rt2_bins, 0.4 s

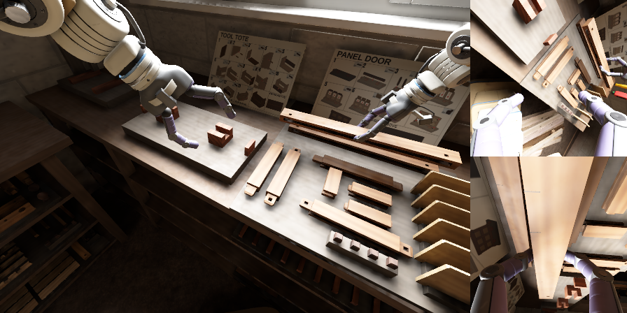R 530 -450 133, 27 32 -91, -81 59 -3, 38, tips 0 -27 145, 0 28 145. L 445 -6 251, 11 -56 -82, 15 -81 57, 84, tips 0 54 146, 0 -47 147. Base. Head -8 44. Camera 109 -13 501, 70 -10 -70, -14 -99 0

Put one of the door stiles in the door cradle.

0 125 209 146 130 139 138 209 128 128 128 128 128 128 151 89 83 28 126 159 131 128 120 128 128 133 128 128 128 128 128 128
